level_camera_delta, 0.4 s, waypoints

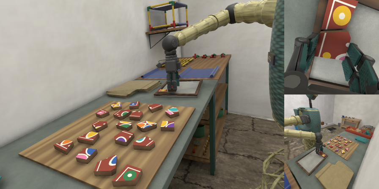R 143 285 963, 1 100 0, 38 -1 92, 58. Base. Camera 344, -4 31 95, 99 13 0

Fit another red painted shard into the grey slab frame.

R500510500500500500489 B500500500
